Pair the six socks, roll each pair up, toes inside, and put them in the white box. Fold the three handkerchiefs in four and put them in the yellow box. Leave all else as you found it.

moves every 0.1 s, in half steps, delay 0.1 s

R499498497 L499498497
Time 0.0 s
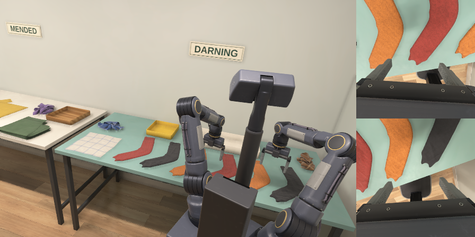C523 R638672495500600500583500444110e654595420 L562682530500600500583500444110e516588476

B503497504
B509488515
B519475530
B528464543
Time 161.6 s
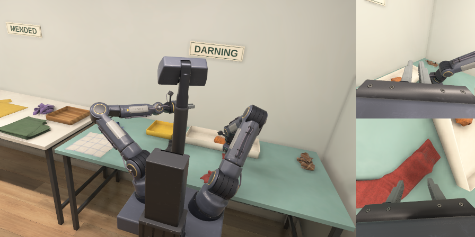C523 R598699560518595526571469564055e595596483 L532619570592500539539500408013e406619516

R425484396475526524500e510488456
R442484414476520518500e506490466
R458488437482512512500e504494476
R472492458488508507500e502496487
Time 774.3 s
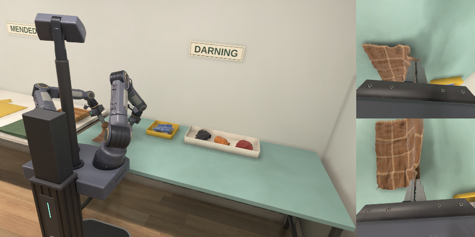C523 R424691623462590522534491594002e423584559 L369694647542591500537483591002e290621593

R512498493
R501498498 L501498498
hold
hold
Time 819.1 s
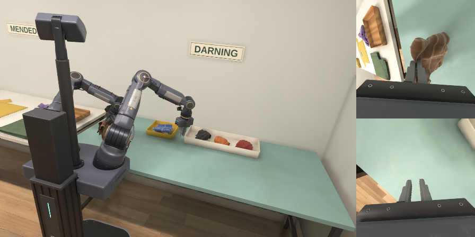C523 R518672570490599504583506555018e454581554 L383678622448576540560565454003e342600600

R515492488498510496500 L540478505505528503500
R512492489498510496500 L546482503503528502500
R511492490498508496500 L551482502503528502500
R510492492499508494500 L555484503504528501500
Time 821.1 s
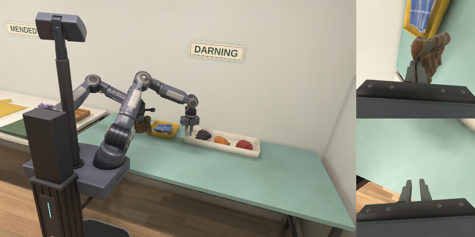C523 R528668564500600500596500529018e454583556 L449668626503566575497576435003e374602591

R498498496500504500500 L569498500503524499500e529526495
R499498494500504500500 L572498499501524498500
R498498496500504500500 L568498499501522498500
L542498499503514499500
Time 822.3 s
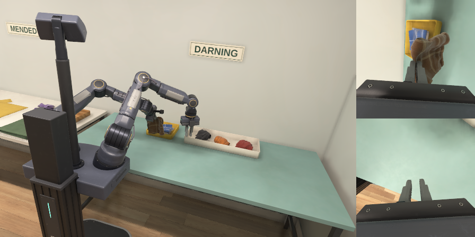C523 R528668563500600500597500525018e454583556 L470668627521564574483577438003e383607588

R497498498
hold
hold
hold
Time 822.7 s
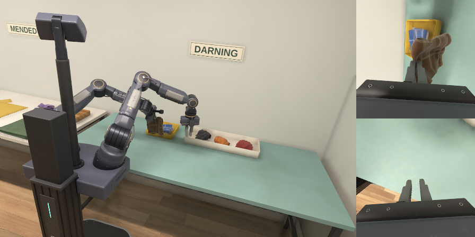C523 R528668563500600500597500525018e454583556 L470668627521564574483577438003e382607588

hold
B505500500
B517500500
B533500500
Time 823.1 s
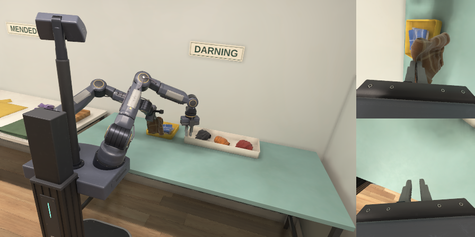C523 R528667563500600500597500525018e454583557 L470668627521564574483577439003e383607589

B546500500
B555500500
B556500500
L498496496 B553500500
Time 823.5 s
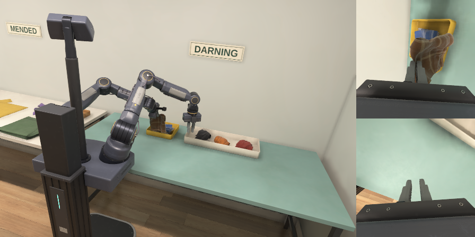C523 R533668580500600500597500525018e459583573 L475668644521564574483577438003e387607605

B544500500
B532500500
L497496493500500500500 B516500500
hold
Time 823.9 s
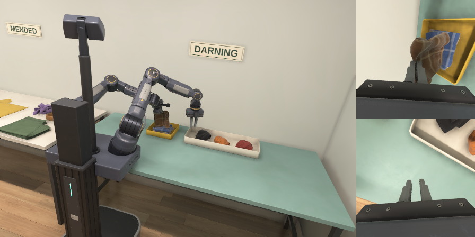C523 R538668598500600500597500525018e464583591 L480668662521564574482577438003e393607623

L496496495
hold
hold
R498500503
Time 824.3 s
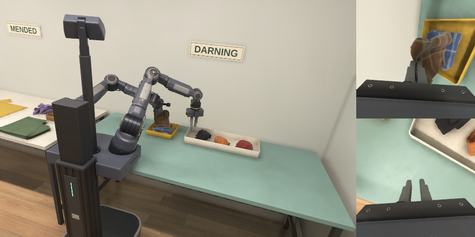C523 R538667598500600500597500525018e464583592 L480668662521564574482577438003e393607624

hold
hold
hold
hold
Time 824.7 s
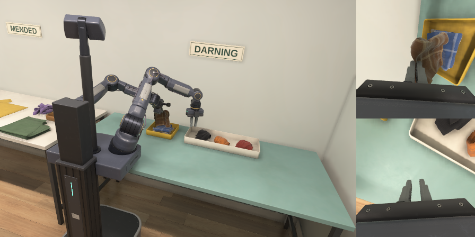C523 R538668599500600500597500525018e464583592 L480668662521564574482577438003e393607624

hold
hold
hold
hold
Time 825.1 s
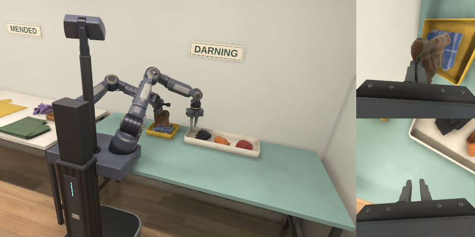C523 R538668599500600500597500525018e464583592 L480668662521564574482577438003e393607624

hold
hold
hold
hold
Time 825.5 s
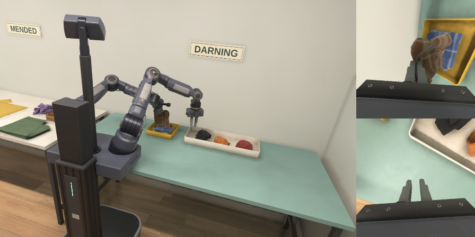C523 R538668599500600500597500525018e464583592 L480668662521564574482577438003e393607624

hold
hold
hold
hold
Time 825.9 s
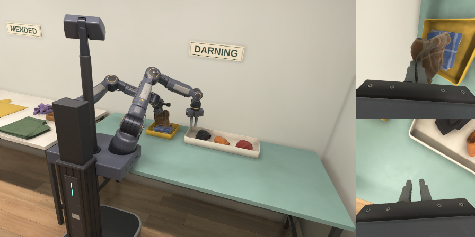C523 R538668599500600500597500525018e464583592 L480668662521564574482577438003e393607624

hold
hold
hold
hold
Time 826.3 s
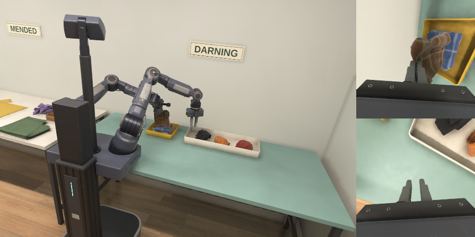C523 R538668599500600500597500525018e464583592 L480668662521564574482577438003e393607624

hold
hold
hold
hold
L502494516503500499500
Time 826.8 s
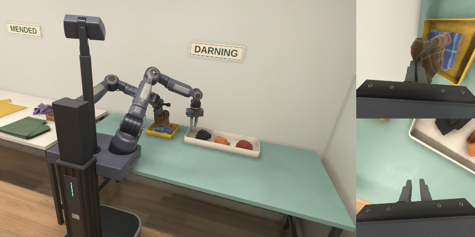C523 R538668599500600500597500525018e464583592 L480668662521564574482577438003e393607624

L508490532
L510490540504500498500
L510490540504500498500
L510492540507502497500
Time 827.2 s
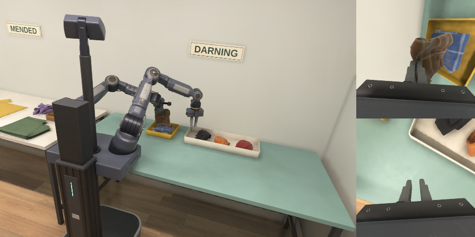C523 R538668599500600500597500525018e464583592 L482667668521563575483578439003e394608624

L510494540
L508496539506500499500
L510496540507500497500
L509500537507500497500e511526502
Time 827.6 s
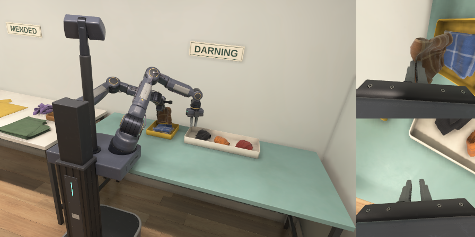C523 R538668599500600500597500525018e464583592 L484666677522560577483580442003e395611624

L509502537506500499500e512532503
L508508539506500499500e514530500
L509514534506500499500e517528497
L506522523504500498500e513530499
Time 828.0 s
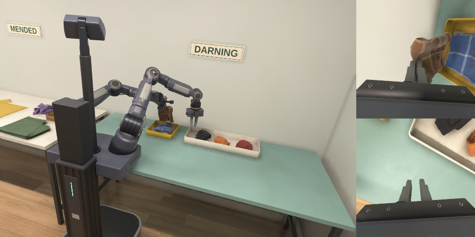C523 R538668599500600500597500525018e464583592 L487667685522557579484582445003e398616625

L501528513504500498500
L497536501
L493534488
L490528475
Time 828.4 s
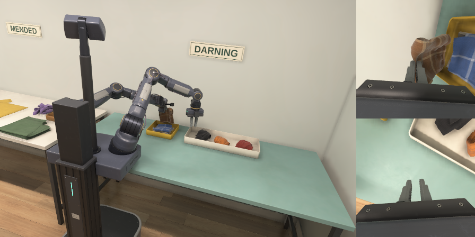C523 R538668599500600500597500525018e464583592 L488673688523555581485584447003e400621625

L487518465499500502500
L486514460496500502500
L486514460494500501500
L486516462494500501500
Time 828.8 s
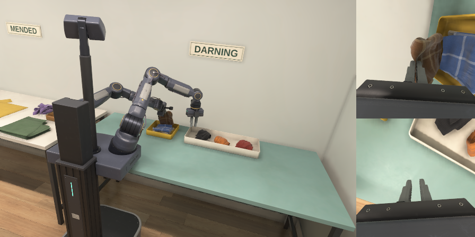C523 R538668599500600500597500525018e464583592 L486678682523556580485583447003e399620625

L486518462493500503500
L486522462492500502500
L488522463492500502500e496508507
L489526466491500503500
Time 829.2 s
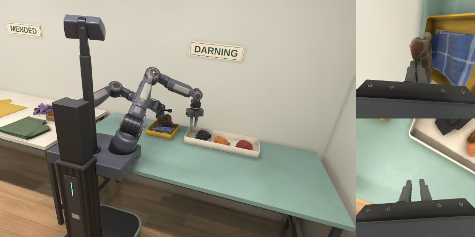C523 R538668599500600500597500525018e464583592 L484682674522560577484580443003e398618625

L488530468488500504500
L490532467486500503500
L490534472486500503500
L490536475488500504500
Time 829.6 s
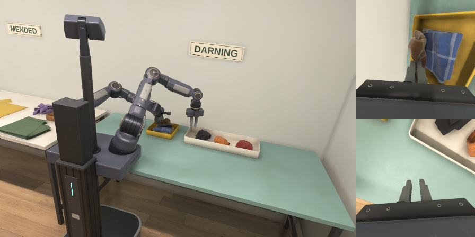C523 R538668599500600500597500525018e464583592 L482689668521566572482575436003e397620627

L491538477485500505500
L493538481485500505500
L494540484488500504500
L494540484489500502500
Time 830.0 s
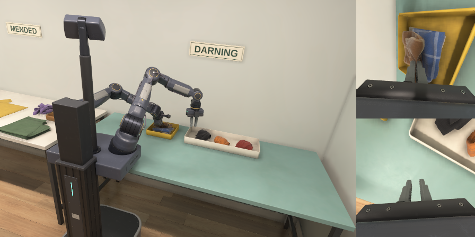C523 R538668599500600500597500525018e464583592 L481697663518574565480567429003e397623627

L493538488489500502500
L495524492492500502500e497520505
Le501514503
hold
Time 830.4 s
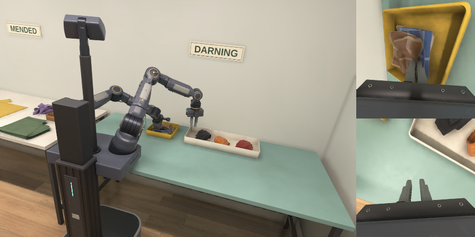C523 R538668599500600500597500525018e464583592 L480705661517579559479562424003e398627628

hold
L498498503492502502500
L498498506482502505500
L499500509477500506500
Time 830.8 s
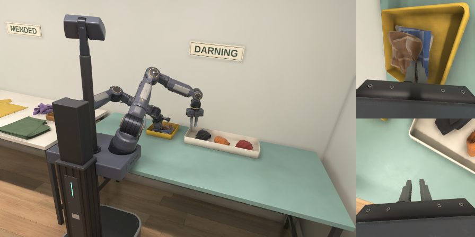C523 R538668599500600500597500525018e464583592 L480705661517580557478560423003e397628628

L500500507477500506500
L502498508477500506500
L500498507477500506500
L500498507477500506500
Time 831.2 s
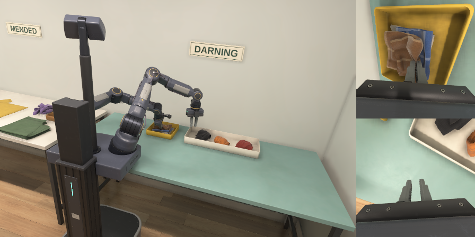C523 R538668599500600500597500525018e464583592 L481705663513589543475545414003e398631628

L500498507480500506500
L498498503488500504500
hold
hold
